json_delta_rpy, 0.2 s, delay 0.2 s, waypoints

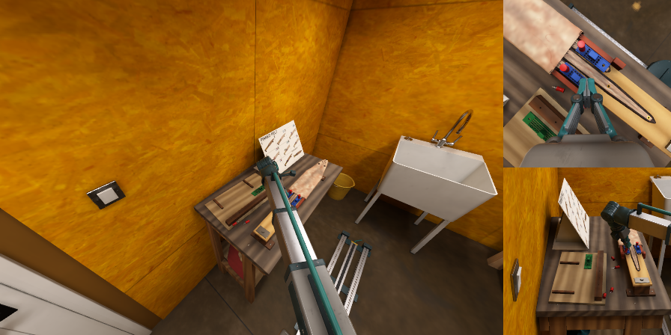R 615 494 113, 33 -40 -85, -76 -64 1, 0. Base. Camera 20 226 788, 60 51 -62, 65 -76 0

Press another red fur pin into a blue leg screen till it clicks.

{"arm": {"position": {"x": 0.8, "y": 0.4, "z": -9.3}, "rotation": {"roll": 0.4, "pitch": 0.5, "yaw": 0.0}}, "base": {"forward": -0.4, "left": 0.0, "turn_left": 0.0}}
